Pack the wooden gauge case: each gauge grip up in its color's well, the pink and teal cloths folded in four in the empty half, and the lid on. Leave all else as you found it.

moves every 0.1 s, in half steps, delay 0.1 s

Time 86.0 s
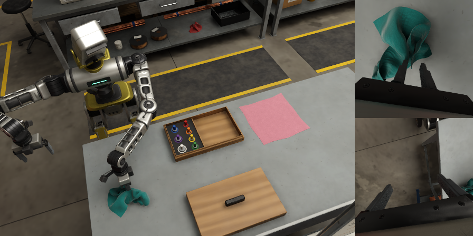C551 R323755409500600500595500531110e268720452 L418798390502599490466510593030e446742461

L502518498
L500512500
hold
hold
L500500500500500500490
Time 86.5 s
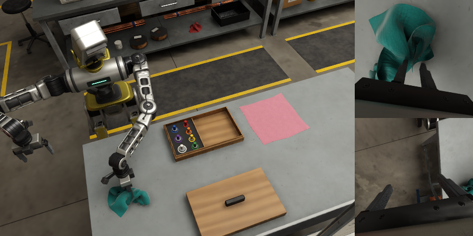C551 R323755409500600500595500531110e268720452 L419801389502599490466510593030e446744461

hold
hold
hold
L500500500500500500490
hold
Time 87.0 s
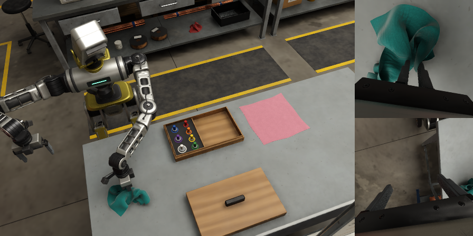C551 R323755409500600500595500531110e268720452 L419801389502599490466510593010e446744461

hold
hold
L500500500500500500495
L500500500500500500495
hold
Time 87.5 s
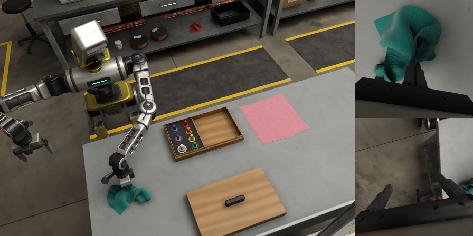C551 R323755409500600500595500531110e268720452 L419801389502599490466510593003e446744461

hold
hold
L500500500
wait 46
L500494502
L500486504
L500474510
L500464514
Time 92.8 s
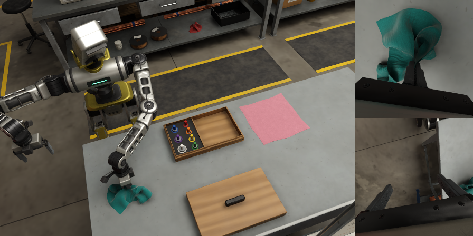C551 R323755409500600500595500531110e268720452 L419799390502599490466510593003e447743461

L499452518
L499446522e526486505
L501448528
L501454532
L501460540502500500500
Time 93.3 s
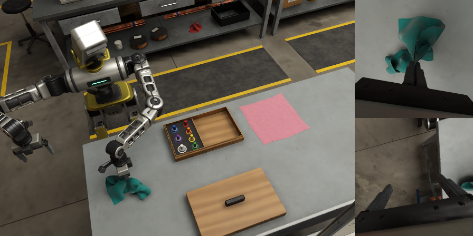C551 R323755409500600500595500531110e268720452 L419786396502599489466511593003e454739463

L501466548504500500500
L500476554504500502500
L500484556504500502500
L500490560506500500500
L500492560506500500500
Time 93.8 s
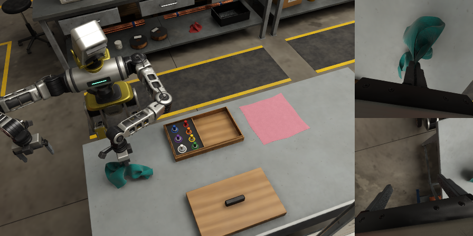C551 R323755409500600500595500531110e268720452 L419779410501600492466508594003e464738467

L502494560506500500500e533492519
L502494558e535486521
L502494558504500502500e533486521
L500494560506500502500e531480521
L500494560506500500500e529482521
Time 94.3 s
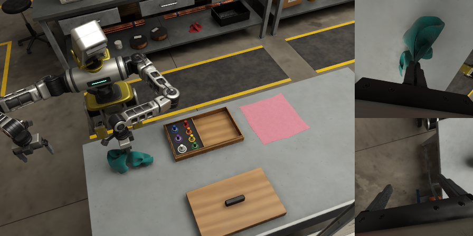C551 R323755409500600500595500531110e268720452 L419777427500600496466504594003e474736472

L500494558504500500500
L502494554504500500500
L501494546504500500500
L501496532504500500500
L499498518
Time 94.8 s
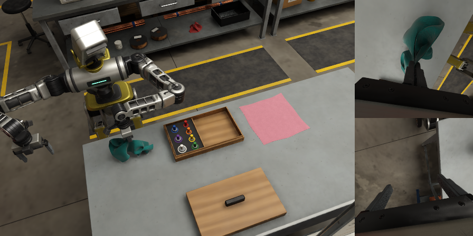C551 R323755409500600500595500531110e268720452 L419775441500600499466501594003e480733477

L500500508
hold
hold
hold
hold
hold
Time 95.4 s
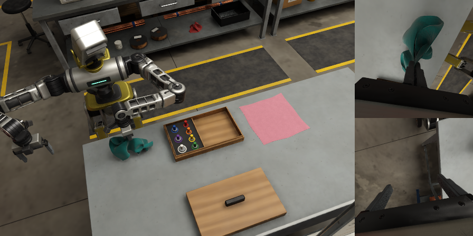C551 R323755409500600500595500531110e268720452 L419775443500600500466500594003e481734478

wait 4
R506502500500500500494 L502500500498500504500
R514504500500502500489 L504502500496500508500
R526510503500504500500 L508504500490500512500
R538514505500506500494 L508506498485500518500
R552518506500508500500 L510506498481500523500
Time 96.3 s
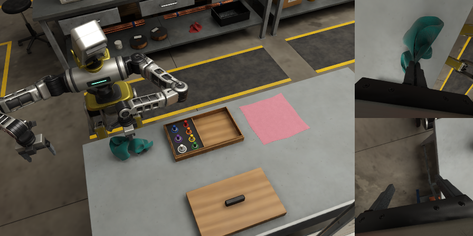C551 R327757410500600500596500528093e269720451 L421776443493600494466503594003e484735481

R564524506500508500495 L514508498479500525500
R574528506500508500500 L514508500479500525500
R580528506500510500494 L514506500479500527500
R580530506500512500500 L514506498477500527500
R580530506500512500495e555492464 L514506498477500525500
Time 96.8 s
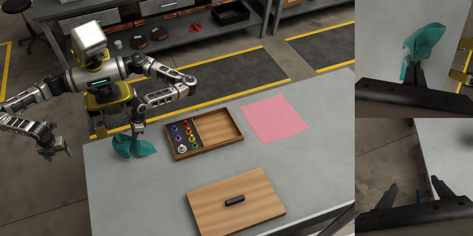C551 R346764411499600500598500520082e279719441 L424778443470592475464513592003e495742498

R580530506500510498500e559492466 L514504500477500525500
R580528506500510498500 L514502500479500525500
R576528506500510500500 L514502500481500523500
R568526506500510500500 L512504498483500521500
R556520506500508498500 L508502498488500516500
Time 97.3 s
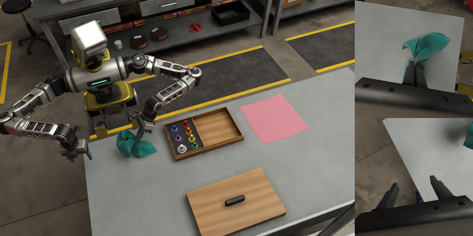C551 R368772413499600500600501510077e296718431 L428779443450576458460522589003e502746518

R544516503500506498497 L504500500492498508500
R528510501498504500497 L502500500
R516506500 L502500500500500502500
R508502502 L500500500
hold
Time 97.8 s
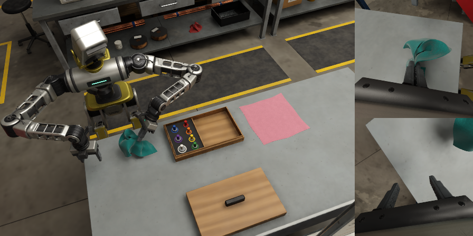C551 R376775414500600500600500505074e306719428 L429779443446571454458524587003e503746524

R500500500
hold
hold
hold
hold
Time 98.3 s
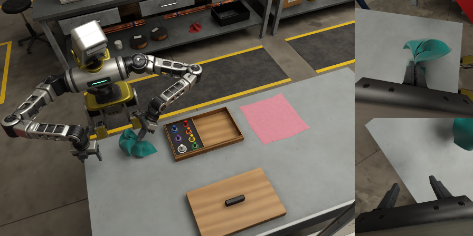C551 R377775414500600500600500506074e306719428 L429779443446571454458524587003e503746524

hold
hold
L498502496
L496504492
L492506486
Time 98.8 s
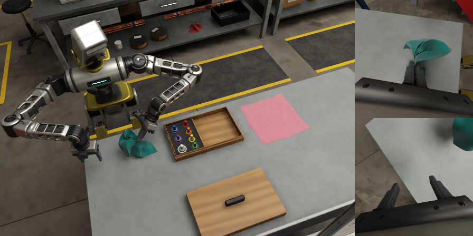C551 R377775414500600500600500506074e306719428 L429779442446571454458524587003e503746524

L487508480
L485510474
L483512471
L483512469
L483512469
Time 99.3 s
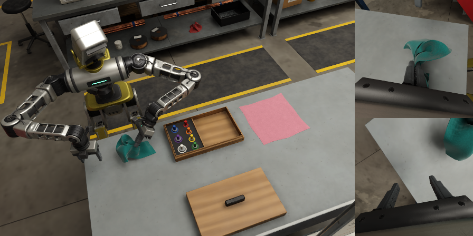C551 R377775414500600500600500506074e306719428 L425782436446571455458524587003e501749517

L485512470
L483512469
L483512469
L485514474
L497520484
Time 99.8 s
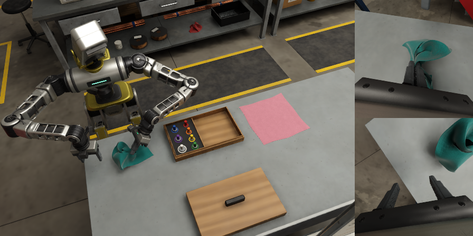C551 R377775414500600500600500506074e306719428 L420785427446571455458524587003e497753507

L508524498
L518522511
L523518519
L523518523
L523518523
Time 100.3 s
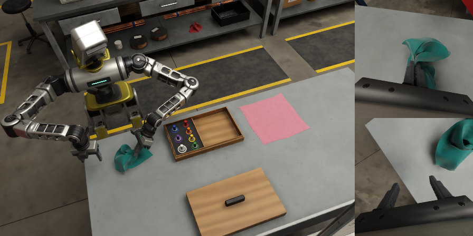C551 R377775414500600500600500506074e306719428 L424791428446571454458524587003e497755510

L525518523
L525516521
L521516519e509488524
L517514517
L514510512
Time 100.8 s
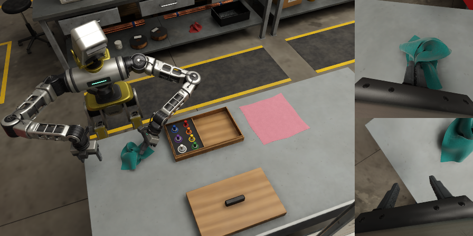C551 R377775414500600500600500506074e306719428 L430796434446570454458524587003e500753518

L508506508
hold
hold
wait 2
R506502502
R514502502500502500492
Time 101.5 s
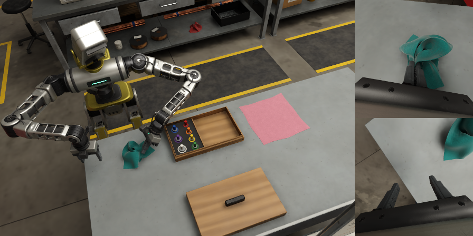C551 R377775414500600500600500506074e306719428 L432797436446571454458524587003e501752521

R526504503
R538508505500504500489
R552512510500504500500
R564512510500504500500
R574514510500506500500e570500494
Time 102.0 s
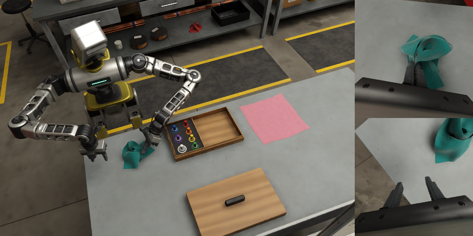C551 R387777416500600500600500503055e314720426 L432797436446571454458524587003e501752521

R578516512500508500500e574500498
R578522514500508498500 L500502500
R576528512500508498500
R566544510
R552558510500502500500
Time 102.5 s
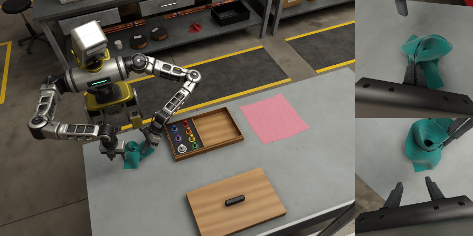C551 R408783419500600500600500496055e335722426 L432797435446571454458524587003e501753521

R532566507
R518566505
R510556502
R506544502
R502530500
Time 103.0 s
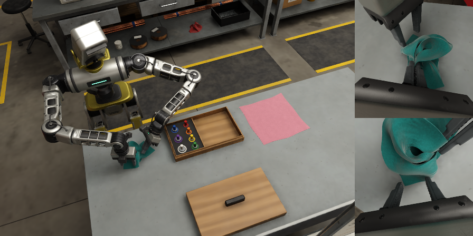C551 R415800420500600500600500495055e344731427 L431797435446571454458524587003e501753521

R500518500
R502506500
hold
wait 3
R500502500
R500504500
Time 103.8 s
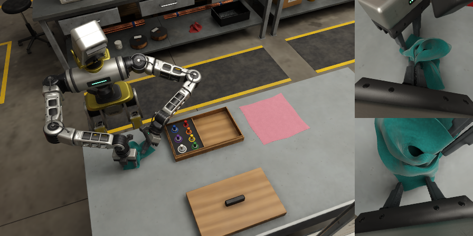C551 R415803421500600500600500495055e345733428 L432797436446571454458524587003e501753521

R500506500
R500508500
R500508500
R498508500
hold
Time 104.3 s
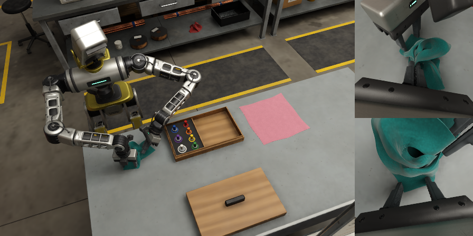C551 R416805421501600500600500495055e345734428 L431797436446571454458524587003e501753521

R498508500
R498508500500500502494
hold
hold
hold
R498508500500500502494
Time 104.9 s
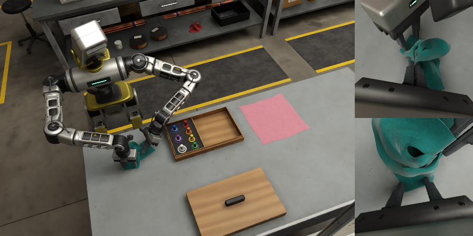C551 R416805421501600500600499495049e345734428 L431797436446571454458524587003e501753521

hold
hold
hold
R498506500500500502494
hold
R496508500
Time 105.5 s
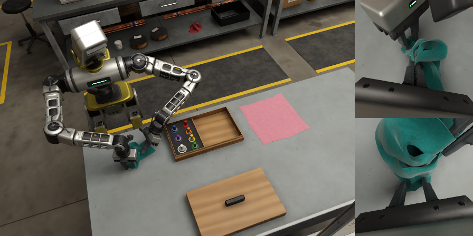C551 R416805421501600500600499495038e345734428 L431797436446571454458524587003e501753521

hold
R496508500500500502495
hold
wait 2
R496508500500502502494
hold
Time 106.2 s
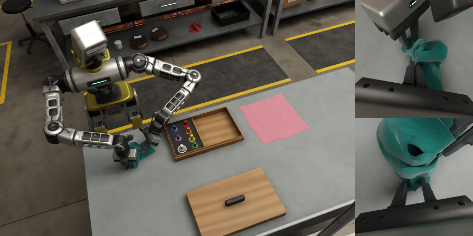C551 R416805421501600500600499495033e345734428 L431797436446571454458524587003e501753521

hold
hold
R496508500500500502494
hold
hold
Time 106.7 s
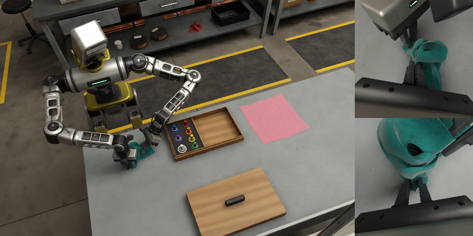C551 R416805421501600500600499495022e345734428 L431797436446571454458524587003e501753521

hold
R496506500500500504494
R496508500
hold
hold
R496508500500500502494
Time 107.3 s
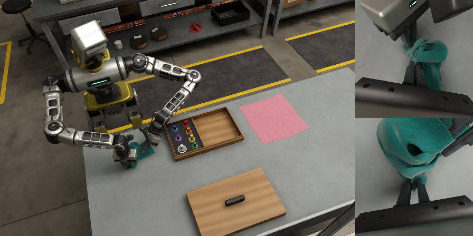C551 R416804421501600500600499495016e345734428 L431797436446571454458524587003e501753521

hold
hold
hold
R496508500500500502496
hold
hold
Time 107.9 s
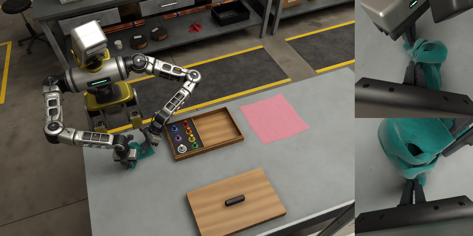C551 R416804421501600500600499495007e345734428 L431797436446571454458524587003e501753521

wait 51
L502498500500500500496
L504496502
L506492504
L508492506500500500509
L508492506
R496506498500500502495 L508490506
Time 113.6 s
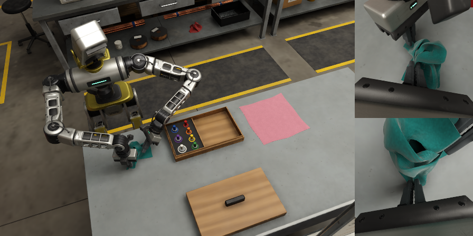C551 R416804421501600500600499495005e345734428 L432796436446571454458524587003e501752522

L506492504
R498506498 L506492504
L506492504
L506492504
L506492504
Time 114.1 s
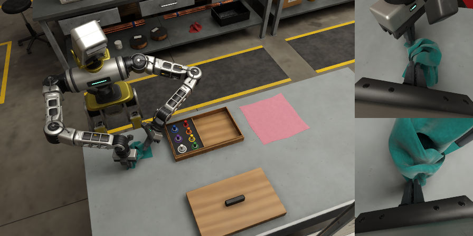C551 R416805421500600500600500495003e345734428 L434793438446571454458524587002e502750524

L506492504
L508494504
L508494504
L506492504
L506492504
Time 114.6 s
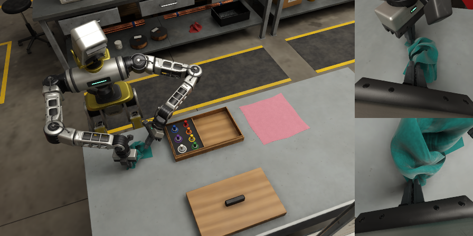C551 R416805421500600500600500495003e345734428 L436791439446571454458524587002e503748526

L506492504
L506492504
L506492504
L506494504
L506494504
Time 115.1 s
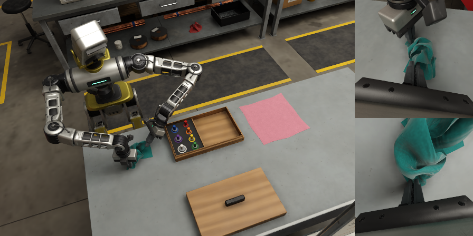C551 R416805421500600500600500495003e345734428 L438789441446571454458524587002e503747528

L506492506
L506492506
L506492504
L506494502
hold
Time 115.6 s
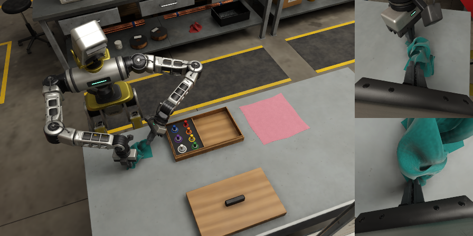C551 R416805421500600500600500495003e345734428 L439786442446571454458524587002e504745530

hold
R496504498 L502498500500500498490
R494500498500502500500 L502496498
R492492496500506500500 L502492496502500496500
R490484492498510500500 L504488494502500496500
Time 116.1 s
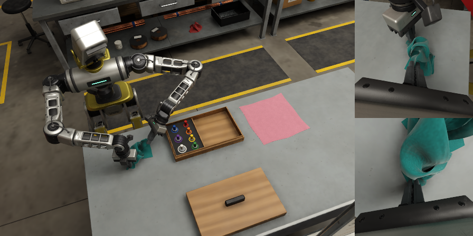C551 R415804421500600500600500495003e345734427 L440786442446571454458524587002e504745531

R486476490498512498500 L506482492502498494500
R484468490498514498500 L506476490504498492500
R480462487498518498500 L506472488506500490500
R478458485498520498500 L508468486506500488500
R475450481498524498500 L510462484506498486500
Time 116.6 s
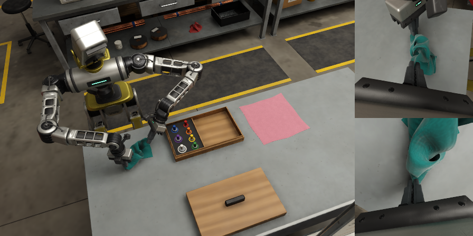C551 R411797418502600498598498482003e339730426 L442780440452576457459524588002e504744526

R471444479498526496500 L513458482506498484500
R469440477496528496500 L513456480506498484500
R469438477496530496500 L511456478508498484500
R473436477496530496500 L511456476509498482500
R475438475498530496500 L511456472509498482500
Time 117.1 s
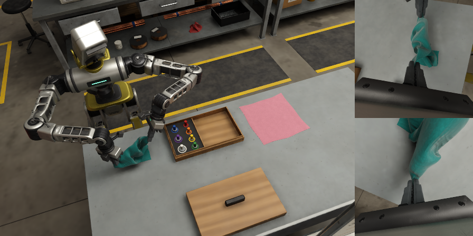C551 R403782412505600494590493458003e329721425 L445769435464585461461524589002e502740515

R479442475498530496500 L509458472509498482500
R483446475496530496500 L507462474509498482500
R485450476496530496500 L507464474509498482500
R487450478496530496500 L507464472507498482500
R489450476496530496500 L505466468507498482500
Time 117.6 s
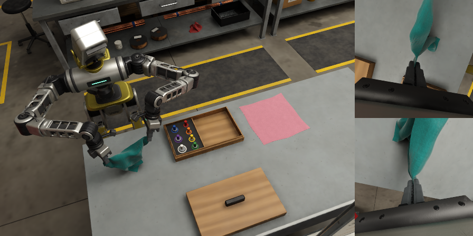C551 R398766405507599490574488434003e323714427 L447757428480593468463522590002e497733499

R489450476496530496500 L503466468509498482500
R491452476496530496500 L503468468508498484500
R491454478496528496500e500472508 L503470470506498484500
R493458482498524496500 L503472474506500484500e471464469
R493464482498520498500 L503474476504500486500e473458475
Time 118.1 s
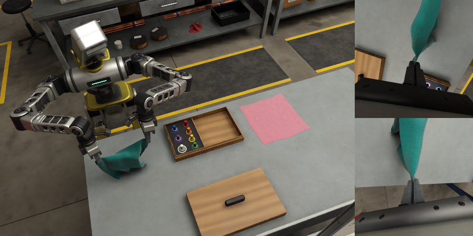C551 R395752399507598484552483416003e322707428 L448748419495597475465521591002e488724486

R495470484498518498500 L503480478504498490500e478462485
R496474488498516498500 L503484482504498492500e478470485
R496478490498512498500 L500486488502500492500e482476487
R496484492498510498500 L500488490502500494500e488478496
R498488496 L502492492502500496500e490478498
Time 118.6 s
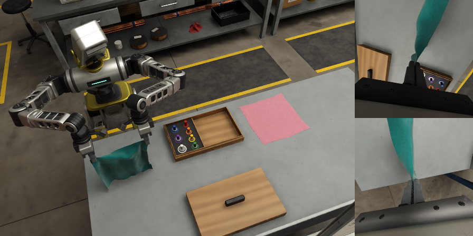C551 R393744395507598482538480409003e323703430 L449743414505598480466521592002e482715481

R498494498500504500500 L502496496
hold
R500500500 L498500500
hold
hold
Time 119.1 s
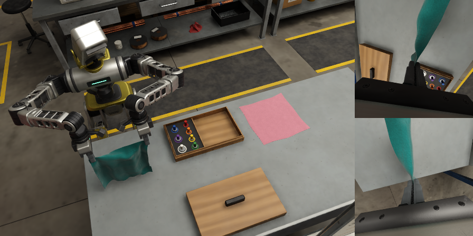C551 R393742394507598481534480408003e323703430 L449741413507598481466521592002e481712481

hold
hold
hold
hold
hold
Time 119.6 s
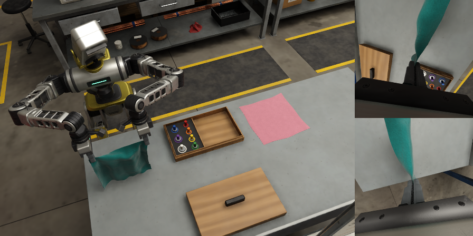C551 R393742394507598481534480408003e323703430 L449741413507598481466521592002e481712481

hold
hold
hold
hold
hold
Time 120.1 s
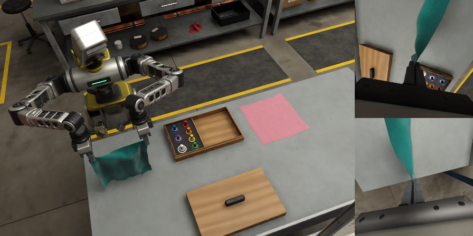C551 R393742394507598481534480408003e323703430 L449741413507598481466521592002e481712481

hold
hold
hold
hold
hold
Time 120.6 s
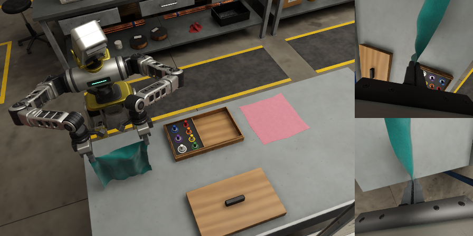C551 R393742394507598481534480408003e323703430 L449741413507598481466521592002e481712481

hold
hold
hold
hold
hold
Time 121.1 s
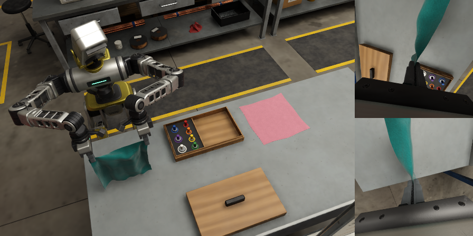C551 R393742394507598481534480408003e323703430 L449741413507598481466521592002e481712481

R498500502498500500500 L500498502
R496500506 L500494506
R492500512498500498500 L498490512498500498500
R489498518496502498500 L497486518496500498500
R487498524494502498500 L495480526496500498500
